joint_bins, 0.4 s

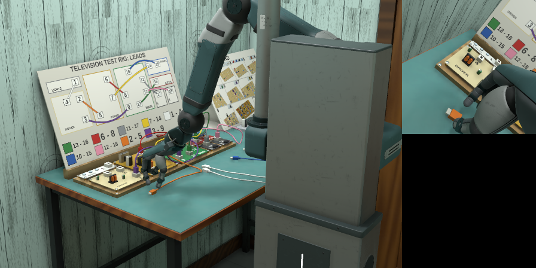R joints -100 54 107 -19 10, -59 550 35, -11 0 -99, -3 100 0, 12, tips 15 28 124, 15 66 125, 6 43 74. Torso joints 695. Base. Camera -1208 -519 698, 75 58 -31, 61 -79 0

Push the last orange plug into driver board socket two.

129 139 125 119 143 32 128 128 128 128 128 128 128 128 128 128 128 128 128
